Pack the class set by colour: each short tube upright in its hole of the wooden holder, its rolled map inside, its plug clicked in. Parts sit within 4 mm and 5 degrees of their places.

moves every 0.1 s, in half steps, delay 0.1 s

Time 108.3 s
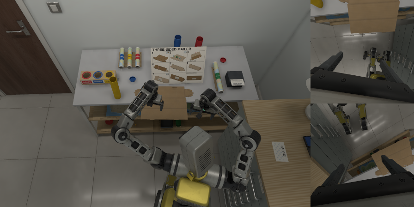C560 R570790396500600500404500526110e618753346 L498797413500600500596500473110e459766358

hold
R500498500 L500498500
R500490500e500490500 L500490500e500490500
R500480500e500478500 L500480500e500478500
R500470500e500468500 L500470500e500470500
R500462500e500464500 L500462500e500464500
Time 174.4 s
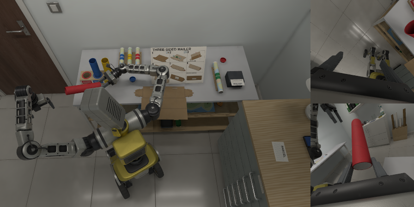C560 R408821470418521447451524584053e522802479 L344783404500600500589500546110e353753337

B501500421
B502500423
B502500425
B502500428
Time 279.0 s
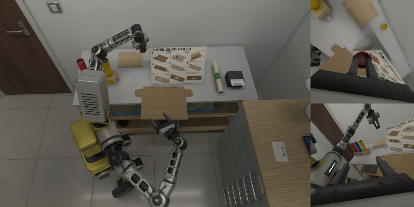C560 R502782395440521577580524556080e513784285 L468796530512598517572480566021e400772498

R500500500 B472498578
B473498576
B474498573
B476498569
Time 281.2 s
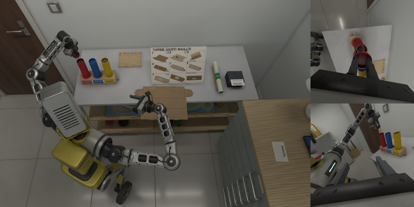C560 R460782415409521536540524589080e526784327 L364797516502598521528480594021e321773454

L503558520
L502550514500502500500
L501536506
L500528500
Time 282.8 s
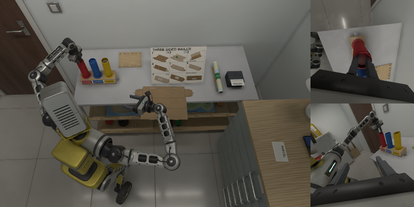C560 R460782415409521536540524588080e526784327 L364815518501599511529489595021e323779456

L500510503482500502500
L499510502
L500508500497500500500
hold
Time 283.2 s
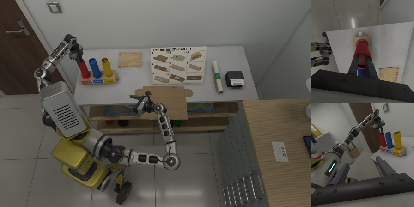C560 R460782415409521536540523589080e526784327 L364817518500600500529500596021e328779458

hold
L500516500
L500526500e494502498
L499534502
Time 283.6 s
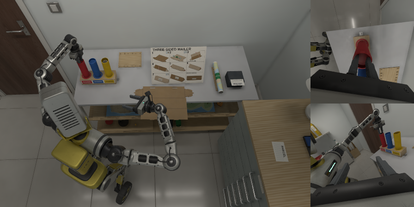C560 R460782415409521536540523589080e526784327 L364817518500600501529499596021e327778458

L497542500
L497546500
L496546502
L498546503
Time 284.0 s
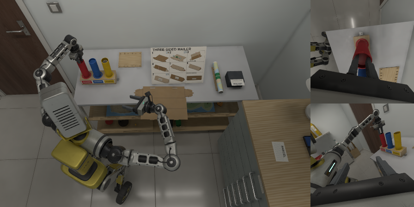C560 R460782415409521536540523589080e526784327 L365817518501600501529499596021e327778458

L498544503
L496532502
L496518502
L496508502
L497500500
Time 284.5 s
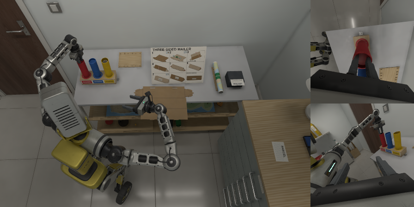C560 R460782415409521536540524588080e526784327 L365817518501600500529499596021e328778458

L498494499
L500490500
L500492500
hold
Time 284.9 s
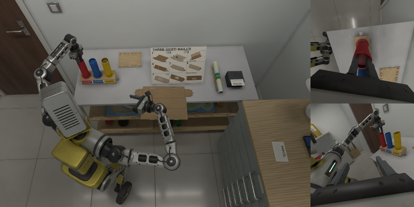C560 R460782415409521536540524589080e526784327 L364816518500600500529500596021e328778458

hold
L500504500
L500510500
L500510500
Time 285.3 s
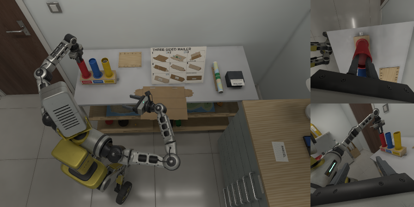C560 R460782415409521536540524589080e526784327 L364817518500600500529500596021e328778458

L498506499
L499506502500500500490
L499506502500500500490
L500506500500500500490
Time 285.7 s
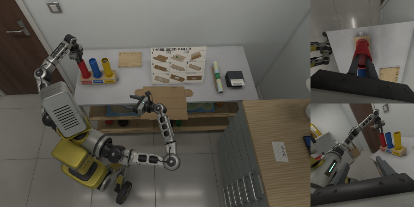C560 R460782415409521536540523589080e526784327 L364817518501600500529500596011e328778458

L499506502499500502503
hold
hold
hold
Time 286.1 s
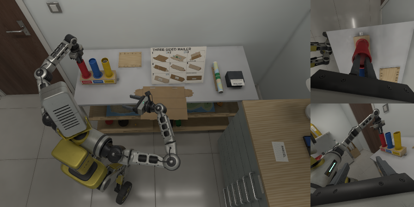C560 R460782415409521536540524589080e526784327 L364817518500600500529500596013e328778458

hold
hold
hold
hold
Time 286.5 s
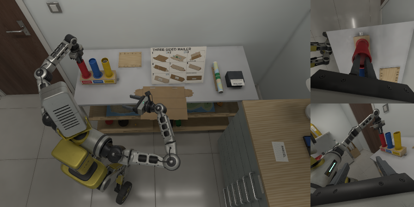C560 R460782415409521536540523589080e526784327 L364817518500600500529500596013e328778458

hold
hold
hold
hold
hold
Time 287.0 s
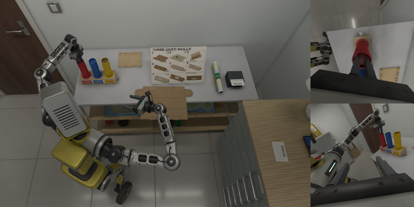C560 R460782415409521536540523589080e526784327 L364817518500600500529500596013e328778458

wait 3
L498494499
L494482501502500501500
L476468503504506501500
L452462505505514503500
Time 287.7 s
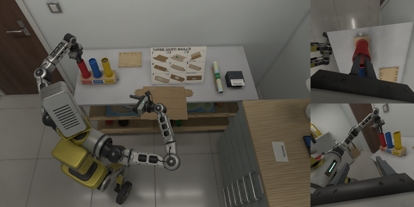C560 R460782416409521536540524588080e526784327 L362813518500600501531499595014e327777457

L425472508508522506500
L407486510510528507500
L399492511511530508500e446500472
L397494513511530508500
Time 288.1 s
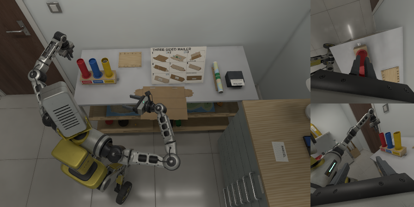C560 R460782416409521536540524589080e526784327 L343809520496599509549494587014e317777453

L399494511513530506500
L399496511513530506500
L399496511511530508500
L400496512511530508500
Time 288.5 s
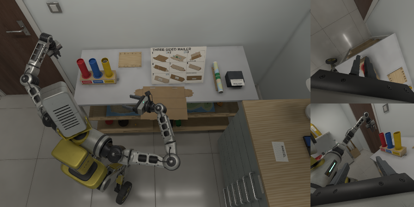C560 R460782415409521536540524589080e526784327 L320808523494598519568490572014e307779447

L410496512510528507500
L421498510508524506500
L445498508507518505500
L466498503504510505500
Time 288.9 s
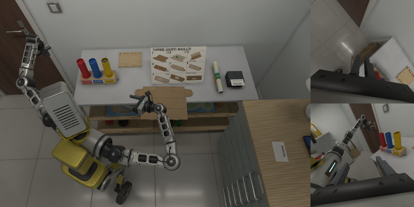C560 R460782415409521536540524589080e526784327 L303807525494596527581489558014e303781443

L486498502
L497500500
hold
L500500500500500500500
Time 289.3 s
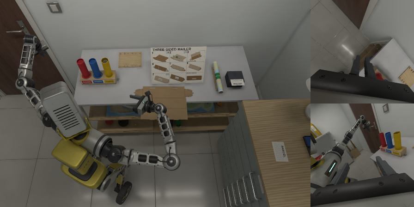C560 R460782415409521536540524588080e526784327 L301807525493596528582490557014e303781443

hold
hold
B501500497
B505500490
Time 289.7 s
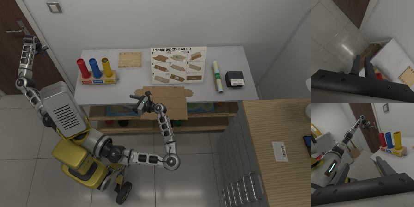C560 R461782415409521536540523588080e526784326 L302807526493596528582490556014e303781443

B509500480
L503502502 B514500470
B518499461
R503500500 L504500501 B521499453
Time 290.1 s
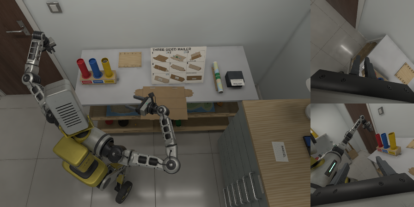C560 R468782415413521544548523585080e526784320 L320807538496596528587489549014e314781456

B524499446
B528499439
B531498433
L503500502 B532497428
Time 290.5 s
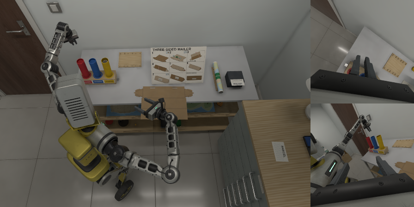C560 R485782411422521559563524574080e524784307 L362807560501596528594490532014e342781480

B533497424
B535498422
B536498422
B535497422
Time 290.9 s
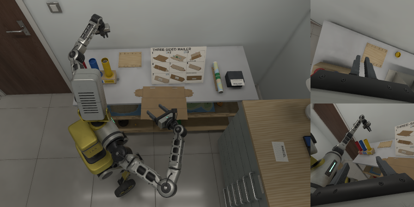C560 R505782401439521576579524557080e518784291 L422807575508596527599490509014e383781503

B534497424
R500500497 B533498426
B531498430
B529498436
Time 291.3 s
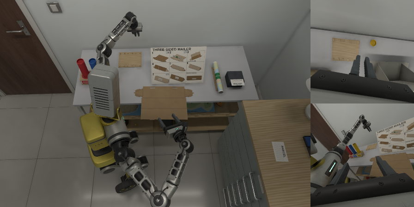C560 R522782387458521588590524537080e508784277 L481807576514596525598490486014e426781515

B526499442
L497500500 B523499449
B519499457
B515499466
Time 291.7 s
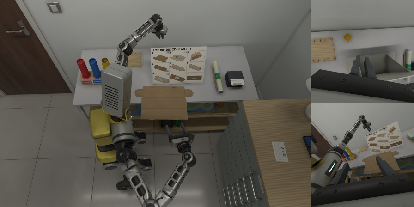C560 R531782375473521594595524522080e500784269 L521807569517596522595490470014e457781517

R499500502 B511500475
L497500500 B507500484
L496500502
hold
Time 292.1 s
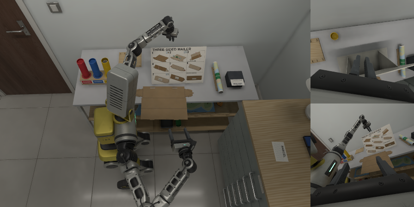C560 R534782371478521595596524517080e497784267 L534807565518596521593490465014e467781516

hold
hold
L500500500
hold
hold
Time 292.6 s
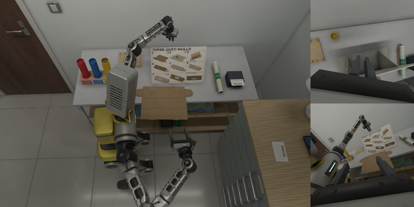C560 R533782371477521595596524517080e498784267 L533807565519596521593490465014e466781516

hold
L499488502
L494478505500502500500
L474480519504510501500
L453494535507516500500
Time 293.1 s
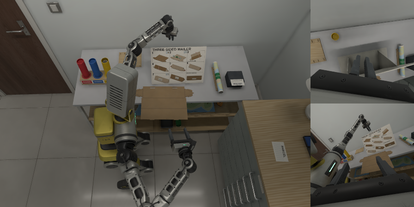C560 R533782371478521595596524517080e498784267 L532804566519596521592490463014e466780516

L439522545508520499500
L435550550510522500500
L438566549510522500500
L440570546510520500500
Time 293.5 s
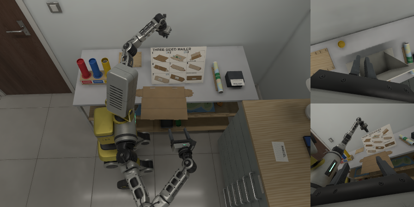C560 R533782371477521595596524517080e498784267 L518811576523594525586493449014e453787519

L443574543510518500500
L444578541508518499500
L449582537507518500500
L454584534507516500500
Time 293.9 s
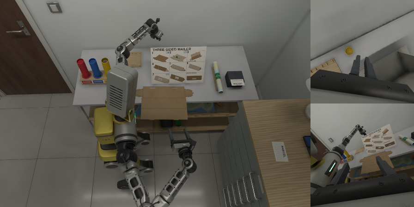C560 R533782371478521595596524517080e498784267 L505828585527592528577496436014e442793518

L462590529506514499500
L467592526506510499500
L477588518504506501500
L486580510503504500500
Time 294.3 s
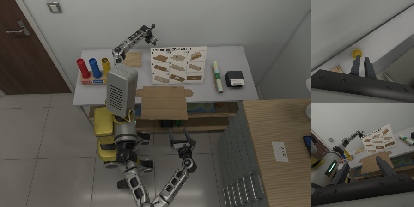C560 R533782371478521595596524517080e498784267 L497848592530591529571500429014e438794518

L493558503
L497534500
L500514500
hold
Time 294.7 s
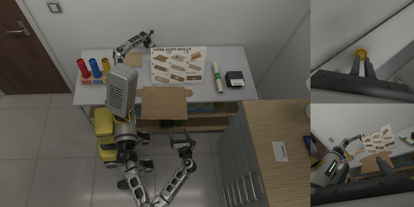C560 R533782371478521595596524517080e497784267 L496859592530591530570500428014e439795518

hold
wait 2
L503508502
L505516503
L505522506
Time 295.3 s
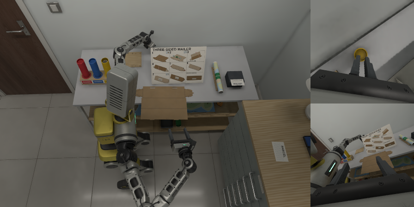C560 R533782371478521595596524517080e498784267 L496861593531591530570500428014e441795518

L504524508
L505526506
L505524506
L504526508
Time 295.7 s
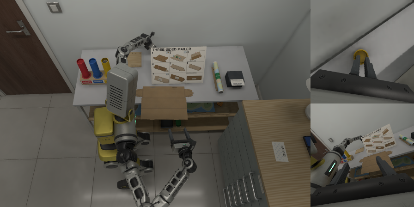C560 R533782371478521595596524517080e498784267 L498866594530591529570500428014e446795519

L503528507
L500526503
L498520499
L495510494498500503500
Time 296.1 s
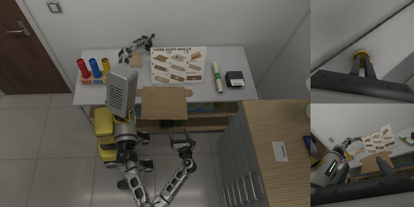C560 R533782371478521595596524517080e498784267 L498872595530591530570500428014e451796519

L487504488493500507500
L474502474486500512500
L464502464482500519500
L456502459478500524500
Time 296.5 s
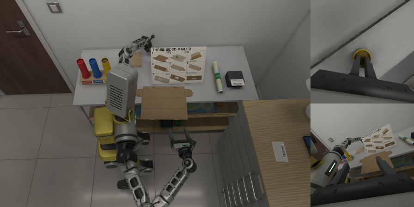C560 R533782371478521595596524517080e498784267 L494873591524594523570500428014e449795519

L454502455475500524500
L455502456477500523500
L459502461480500520500
L471502472487500515500
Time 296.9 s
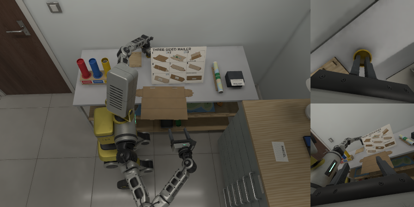C560 R533782371478521595596524517080e498784267 L484873581506600506570500428014e447795519

L483502483490500510500
L496502495
L505504503
L505506503
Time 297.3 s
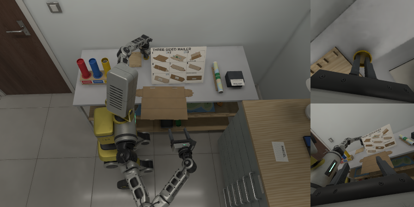C560 R533782371478521595596524517080e498784267 L481874579500600500570500428014e449795519

L500506503500500500510
hold
hold
hold
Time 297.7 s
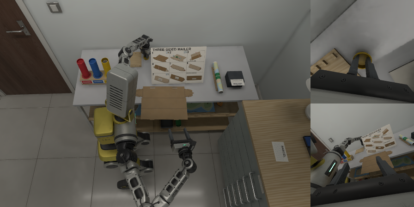C560 R533782371478521595596524517080e498784267 L481874579500600500570500428020e450795519

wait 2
L500490500
L500472500
L501442498
L504418498
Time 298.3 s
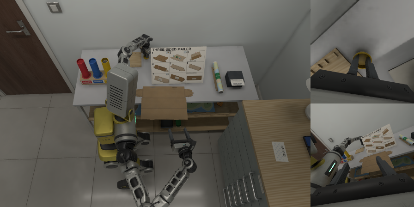C560 R533782371478521595596524517080e498784267 L481870579500600500570500428020e446794519

L506404495
L510396493
L515392489500500500500
L520394485
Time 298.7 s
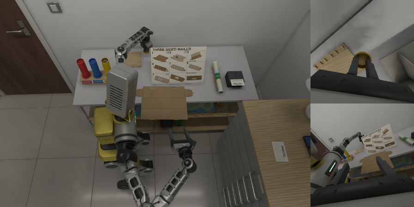C560 R533782371477521595596524517080e498784267 L483848578500600500570500428020e442793518

L530398479501500498500
L539400473
L545406468501498498500
L552412461501498498500
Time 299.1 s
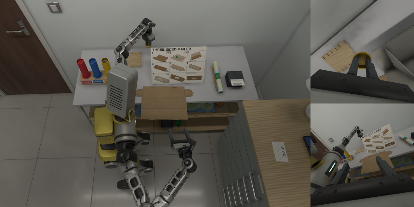C560 R533782371477521595596524517080e498784267 L490825573502600501570499428020e446790519

L561420455502498497500
L568428450
L573438446502500497500e535466496
L577446444502498497500e536460494
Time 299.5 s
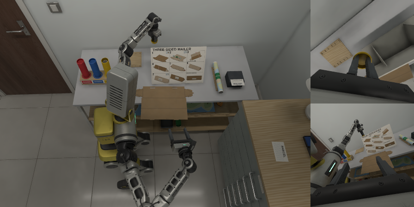C560 R533782371477521595596524517080e498784267 L504808563504600503571499429020e454785519

L576450439503498495500e536464494
L574452435503498495500e531466490
L570450432502498494500e537462490
L565450429e538464485
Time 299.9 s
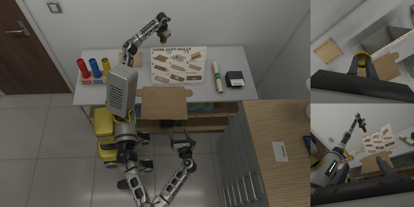C560 R533782371478521595596524517080e498784267 L521797549507600506572499431020e462777516

L561450425501498496500e536464484
L557450423502498494500e532464483
L552450420502498494500e531462480
L549450417502498494500e531462478
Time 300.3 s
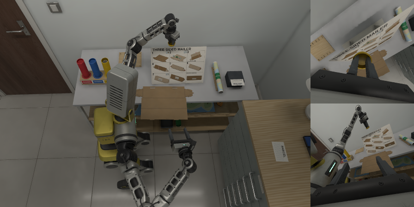C560 R533782371477521595596523517080e498784267 L534785532511599507573497432020e470768512

L544450414500498493500e532462476
L542454410e528460471
L542468407501498496500e521456471
L542490407502498494500e513464475
